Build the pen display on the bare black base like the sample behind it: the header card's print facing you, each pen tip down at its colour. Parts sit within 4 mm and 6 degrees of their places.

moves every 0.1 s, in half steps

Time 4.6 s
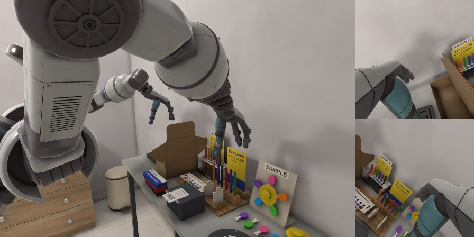C513 R542565429501600500576499565119t521486652i530630654m506630655e472477313 L474562537501600500424501435119t522514652i530370654m506370654e361541583

hold
R500496500 L500496500
R500490500e507508488 L500490500e508510499
R498480499e513512480 L500480500e512512497
R500472500e516504479 L501472498e511504496
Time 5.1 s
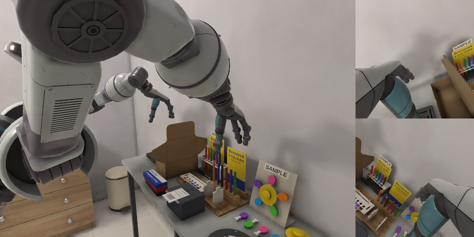C513 R542562429501600500576499565119t521486652i530630654m506630655e474478311 L474558537501600500424501435119t522514652i530370654m506370654e363543583

R500464500e514494483 L500464497e509492495
R500456500e512488484 L498456499e511486493
R498450499e509486485 L500450500e512482494
R500448500e507482488 L500448500e511478493
R500454500501500498500e507480491 L500456500e508476493
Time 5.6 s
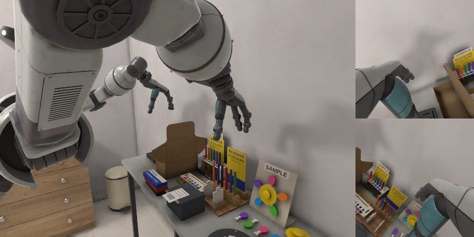C513 R542549428501600500576499565119t521486652i530630654m506630655e476475307 L473545537501600500424501435119t522514652i530370654m506370654e366538581

R500460500e506476492 L500460500501500498500e504474495
R500460500e506472495 L500460500e504472495
R500458500e506472495 L500456500e505470494
R500456500e506472495 L500456500e505466494
R500456500e505470496 L500456500e505466494
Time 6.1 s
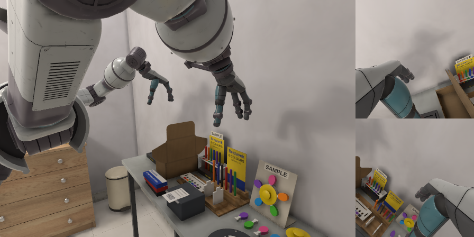C513 R542537428501600501576498565119t521486652i530630654m506630655e478468305 L473534537502600500424501435119t522514652i530370654m506370654e366531580

R500458500e505468496 L500458500e505468494
R500456500e505468496 L500456500e503464492
R500452500e504466495 L500452500e503462492
R500450500e502466497 L498450499e503462492
R500456500e502466497 L498456499e501466493
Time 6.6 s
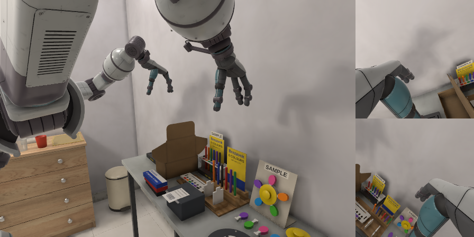C513 R542525428501600501576498565119t521486652i530630654m506630655e479459304 L473521537502600500424501435119t522514652i530370654m506370654e367521578

R500460500e502466497 L500460500e501466493
R500460500e501466496 L500460500503500500500e499466492
R500462500e501466496 L500460500e498464493
R498462499501500498500e501466496 L498462499e496466492
R498460499e501462496 L498460499e495464491
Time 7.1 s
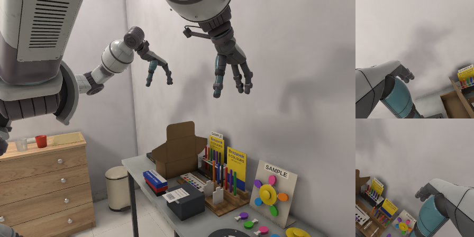C513 R542514428502600501576498565119t521486652i530630654m506630655e479450303 L473510537502600501424502435119t522514652i530370654m506370654e367512576

R498454499e501456498 L500456500e494462488
R500452500e500454500 L500452500e495458486
R500458500e500454500 L500458500e493460487
R500462500e500454500 L500462500e491464485
R500458500e499454502 L500460500e491464483
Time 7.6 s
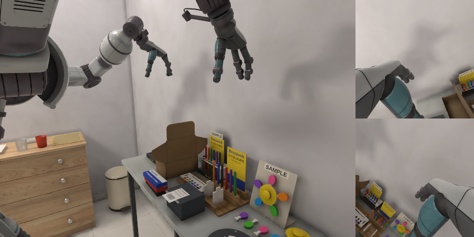C513 R542502428502600501576498565119t521486652i530630654m506630655e479437303 L473498537502600501424502435119t522514652i530370654m506370654e365501572

R500462500e499452502 L501462498e490466480
R500472500e498450506 L500472500e487470477
R502482501499500502500e498454509 L502484501499500502500e484478478
Re504474508 Le492496484
R503504502499500502500 L503506502
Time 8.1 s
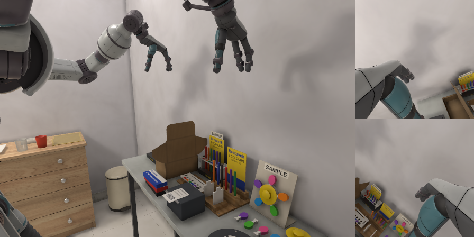C513 R542497428501600500576499565119t521486652i530630654m506630655e479425305 L473494537501600500424501435119t522514652i530370654m506370654e363494566

R503508502 L505508504e505516496
L503496502500500500500
hold
hold
hold
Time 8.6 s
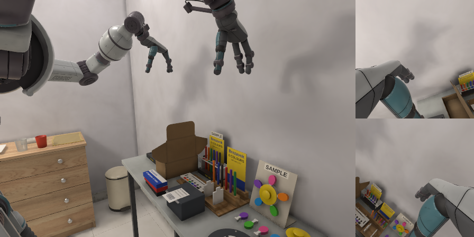C513 R542498429501600500576499565119t521486652i530630654m506630655e480426306 L474494537500600500424500435119t522514652i530370654m506370654e363497566

B499498500
B498493500
B496488500
B494482500
B492477500
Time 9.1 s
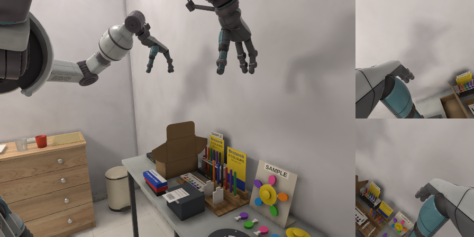C513 R545498424501600500576499565119t521486652i530630654m506630655e482425301 L476495532501600500424500435119t522514652i530370654m506370654e365497561

B490473500
B489470500
B489467500
B488465500
B488463500
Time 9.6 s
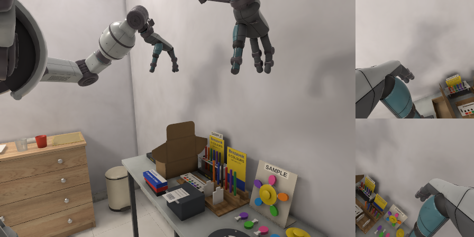C513 R551498406501600500576499565119t521486652i530630654m506630655e488425285 L483494515501600500424500435119t522514652i530370654m506370654e372496545

B488463499
B488464499
B488466500
B489468500
B490472500
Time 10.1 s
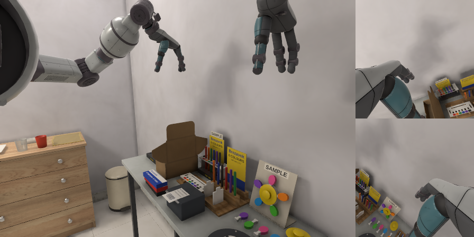C513 R559498387501600500576499565119t521486652i530630654m506630655e495426266 L491494496501600500424501435119t522514652i530370654m506370654e380496527

B491476500
B493480500
B495485500
B497490500
hold
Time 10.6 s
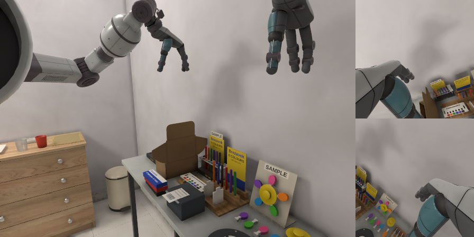C513 R562498378501600501576499565119t521486652i530630654m506630655e499426256 L494494487501600500424501435119t522514652i530370654m506370654e383496517

hold
hold
hold
hold
hold
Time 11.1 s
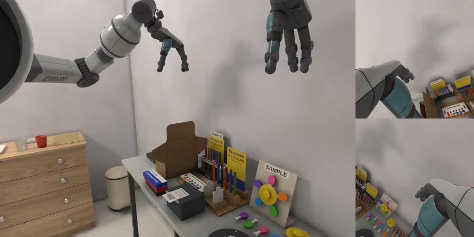C513 R562498380501600500576499565119t521486652i530630654m506630655e499425256 L494494488501600500424500435119t522514652i530370654m506370654e383496517

hold
hold
hold
hold
L504516495500504500500t500499500i500501500m500501500e490492503
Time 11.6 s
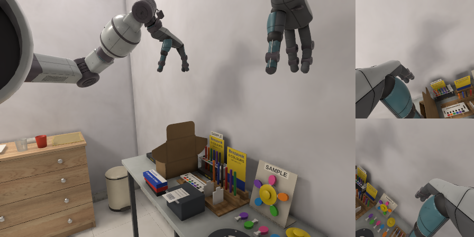C513 R562498379501600500576499565119t521486652i530630654m506630655e499426256 L494494488501600500424500435119t522514652i530370654m506370654e383496517

L511534489503510500500t500496501i500504501m500505500e482488506
L519554482504516498500t500493501i500507501m500508500e484506505
L522570479504522498500t500490501i500509501m500510500
L524578476506528499500t500489500i500510500m500510500
L524578476507532498500t500490500i500510500m500511500
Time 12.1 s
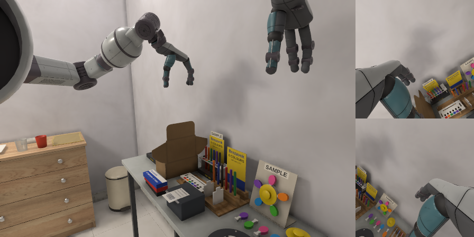C513 R562498379501600500576499565119t521486652i530630654m506630655e499426256 L500511483501600505413503451096t522500653i530384655m506383654e380500517

L523572477507534498500t499490500i500510500m500511500e492556491
L520568478507534498500t499490500i500510500m500511500e492552491
L520566478507532498500t500489500i500510500m500510500
L519564479507532498500t500489500i500510500m500510500
L518562481507532498500t500490500i500510500m500511500
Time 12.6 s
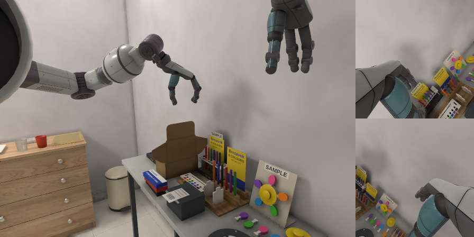C513 R562498379501600500576499565119t521486652i530630654m506630655e499425256 L505529477505599511402507481063t521484653i530401655m506401654e379512515

L518560484507532498500t500491500i500511500m500511500
L518560484506534499500t500491500i500511500m500511500
L518556481507534498500t500491500i500511500m500510500
L518556481505532496500t500491500i500506500m500505500
L516556482507532498500t500491500i500506500m500505500e495516496
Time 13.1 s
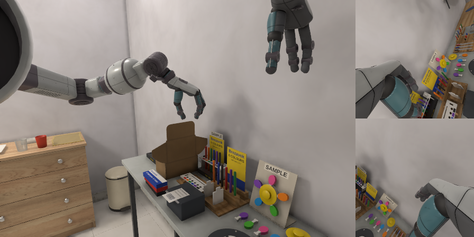C513 R562498379501600500576499565119t521486652i530630654m506630655e499425256 L510545472510598516401509512034t521470653i530416655m506415655e377520513

L516558482507532498500t500498499i500505499m500502499
L516556482507532498500t501487497i500512497m500507498
L516558482506534499500t500499500i500501500m500502500
L518556484506534499500t501494499i500503499m500501500
L516558482507532498500t501486496i500507498m500504499
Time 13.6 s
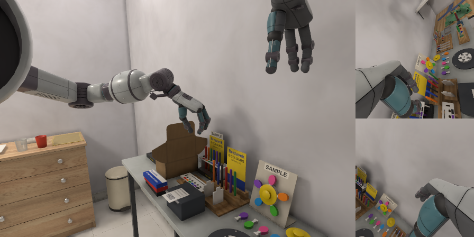C513 R562498379501600500576499565119t521486652i530630654m506630655e499425256 L515560468517597518410508542018t522461652i530424653m506420654e378524512

L518560481507532498500t500503501i500496501m500499501
L518560481507532498500
L518562481506532499500
L519566482506532499500
L520568480508534499500e527514485
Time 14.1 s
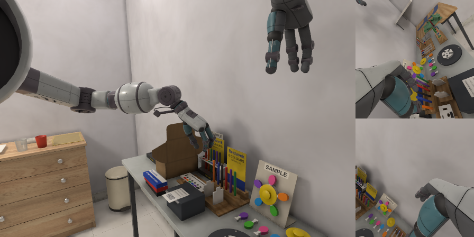C513 R562498379501600500576499565119t521486652i530630654m506630655e499425256 L521577463524595519426505567025t521465653i530419655m506419655e383529508

L522572479508534499500e531516483
L524576476507532498500e533522477
L523578477506528499500
L522570479506524499500
L518554484504516498500
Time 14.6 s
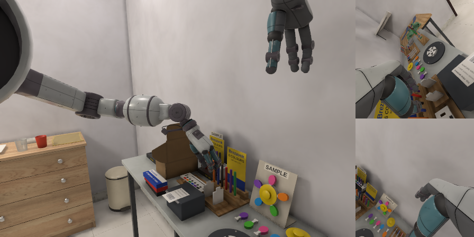C513 R562498379501600500576499565119t521486652i530630654m506630655e499425256 L527597457529594518447501585026t521465653i530419655m506419655e392535502

L511538489503510500500
L505514494
hold
hold
L499502502
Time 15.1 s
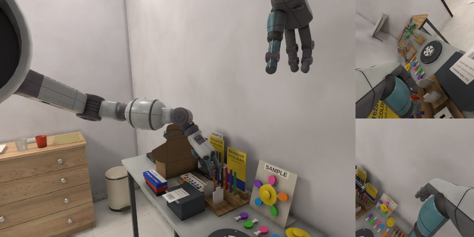C513 R562498379501600500576499565119t521486652i530630654m506630655e499425256 L528600456530594518449500586026t521465653i530419655m506419655e394537500

L500504500
L496512495
L494522488500502500500
L493534487
R500500500 L495540491
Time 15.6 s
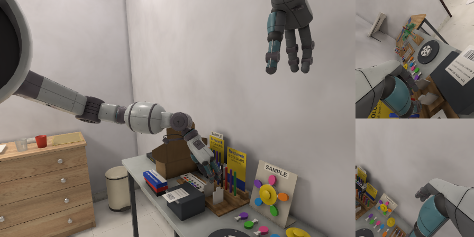C513 R562498379501600500576499565119t521486652i530630654m506630655e499425256 L527606453530594517450500586026t521465653i530419655m506419655e393540499

L498542496
L500540497
L500534500e499510494
L500526500e500506497
L500514500
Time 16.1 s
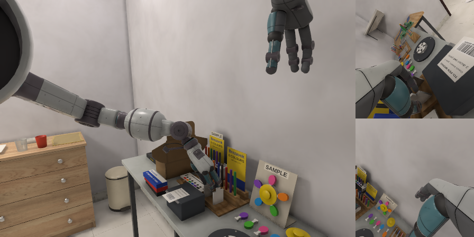C513 R562498379501600500576499565119t521486652i530630654m506630655e499426256 L527615453530594517450500586026t521465653i530419655m506419655e393544497

hold
hold
Lt500498500i500502500m500502500
Lt500495500i500506500m500505500
Lt500495500m500505500
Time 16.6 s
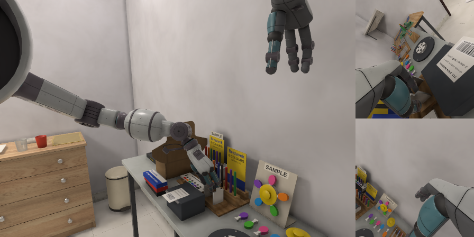C513 R562498379501600500576499565119t521486652i530630654m506630655e499426256 L527615453530594517450500586019t522462653i530423655m506422655e393544496

Lt500495500i500506500m500506500
Lt500496500i500506500m500506500
Lt500496500i500506500m500506500
Lt500496500i500506500m500506500
Lt500496500i500506500m500506500
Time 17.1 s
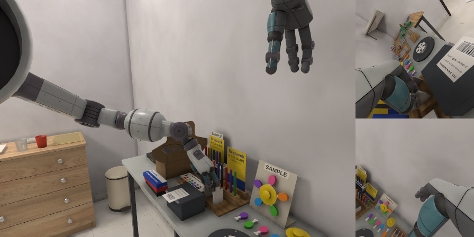C513 R562498379501600500576499565119t521486652i530630654m506630655e499426256 L527615453530594517450500586004t522456653i530431655m506431655e393544496

Lt500495500i500505500m500505500
Lt500495498i500504498m500501498
Lt501490496i500506497m500502498
Lt501485494i500509495m500503497
Li500509496m500504498
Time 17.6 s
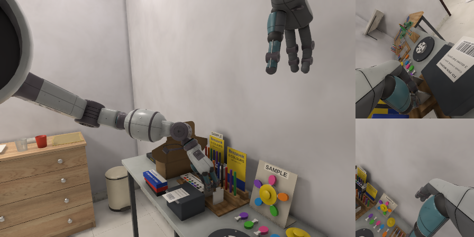C513 R562498379501600500576499565119t521486652i530630654m506630655e499426256 L527615453530594517450500586001t522454653i530433654m506432654e393544496

Lt501487496m500505498
Li499510497
hold
hold
hold
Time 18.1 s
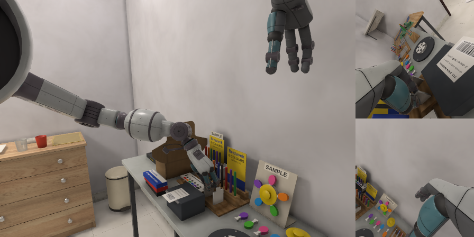C513 R562498379501600500576499565119t521486652i530630654m506630655e499426256 L527615453530594517450500586001t522455653i530434655m505433654e393544496

L501500498
L501498498
L501480498
L500458500
L499432504
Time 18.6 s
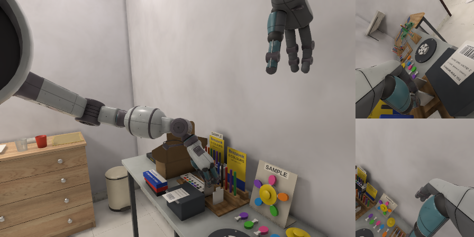C513 R562498379501600500576499565119t521486652i530630654m506630655e499426256 L527609453530594517450500586001t522455653i530434655m505433654e393542498

L497414508
L491400518e489452530
L485396526e483446535
L480398535e479448534
L474402543e474452533
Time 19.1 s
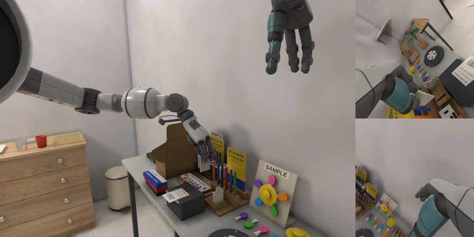C513 R562498379501600500576499565119t521486652i530630654m506630655e499426256 L523582459530594518450500586001t522455653i530434655m505433654e389530505

L473400550e470452532
L470406555e467452530
L466412560e462454529
L464414563e459456526
L462420569e457462522
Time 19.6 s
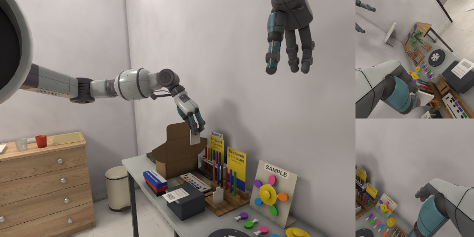C513 R562498379501600500576499565119t521486652i530630654m506630655e499426256 L514558475531594518450500587001t522455653i530434655m505433654e380518513

L459422575e456462521
L457430578497500500500e454466520
L454438581e452468519
L452448587
L450456590
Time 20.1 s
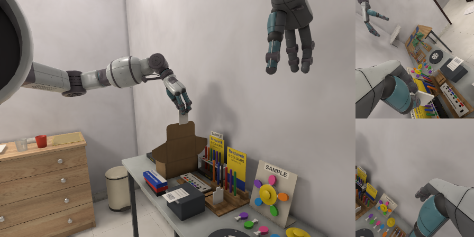C513 R562498379501600500576499565119t521486652i530630654m506630655e499426256 L501541497531594516450501587001t522455653i530434655m505433654e367510518

L446472592
L445486597e451486507
L445502597e452490506
L445510597e455496503
L446528595e459504501
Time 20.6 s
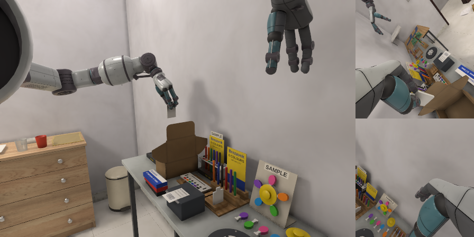C513 R562498379501600500576499565119t521486652i530630654m506630655e499426256 L486540522531594516450502587001t522455653i530434655m505433654e353507520

L447536593500500500500e463506499
L448546589e468510498
L450550587e474512498
L452556584e480514497
L453560583e485514496
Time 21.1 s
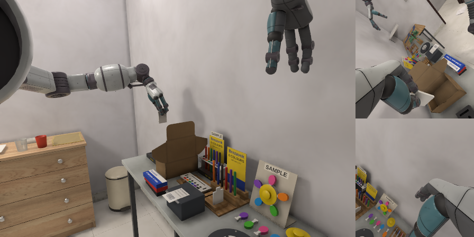C513 R562498379501600500576499565119t521486652i530630654m506630655e499426256 L473553546531594515451502587001t522455653i530434655m505433654e345510519

L453562580e491514495
L454568578e496518495
L457572575e504520495
L459576572e511520496
L460576570e516520495
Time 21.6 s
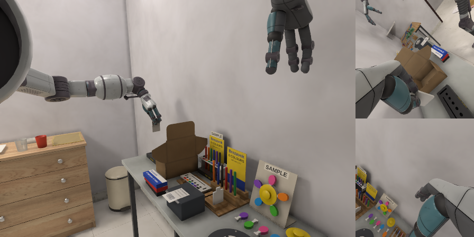C513 R562498379501600500576499565119t521486652i530630654m506630655e499425256 L461572567531594515451502587001t522455653i530434655m505433654e345515518

L461582566e525524494
L465588559e532526495
L471590553e539526492
L477594543502500501500e546530490
L484590531e548530487
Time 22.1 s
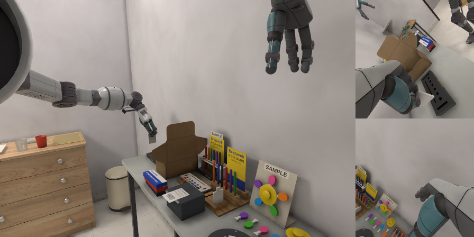C513 R562498379501600500576499565119t521486652i530630654m506630655e499426256 L453597581531594515451503587001t522455653i530434655m505433654e355522516

L492572517e539524490
L498546506e525516491
L500524500e511508496
Le501502498
hold
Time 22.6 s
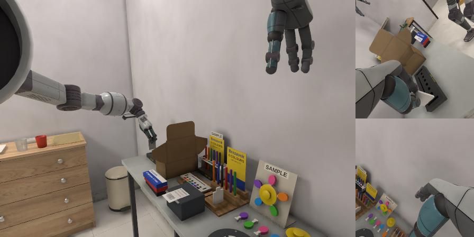C513 R562498379501600500576499565119t521486652i530630654m506630655e499426256 L452606582531594515451502587001t522455653i530434655m505433654e361526514

hold
L502500497497500500500
L504502495494500498500
L502506497
L500512500
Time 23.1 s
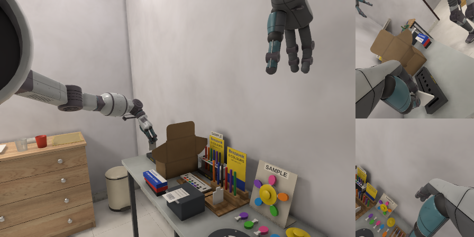C513 R562498379501600500576499565119t521486652i530630654m506630655e499426256 L452607581532594513451505587001t522455653i530434655m505433654e363527514

L499520502
L499526502
L500524500
L502514501
L500508500
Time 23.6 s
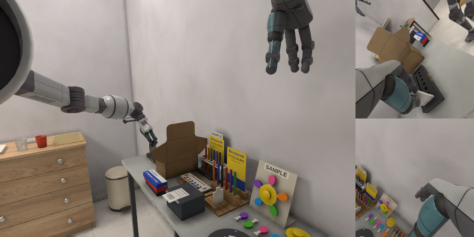C513 R562498379501600500576499565119t521486652i530630654m506630655e499426256 L452611582532594513451505587001t522455653i530434655m505433654e367529512

L498510499
L500510500
L502506501
hold
hold
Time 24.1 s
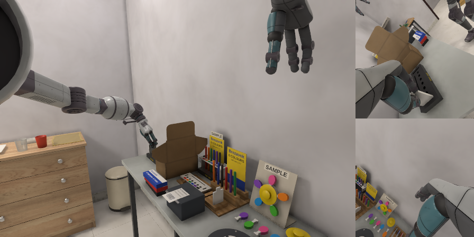C513 R562498379501600500576499565119t521486652i530630654m506630655e499426256 L452613582532594513451505587001t522455653i530434655m505433654e368529512

L500500500
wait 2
L500504500
L500508500
L499510502
L499508502
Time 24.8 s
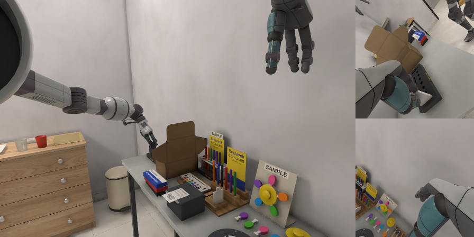C513 R562498379501600500576499565119t521486652i530630654m506630655e499426256 L452615582532594513451505587001t522455653i530434655m505433654e370530511

hold
L500504500
hold
hold
Lt501493498i500505498m500502499
Lt500501500i500501500m500501500
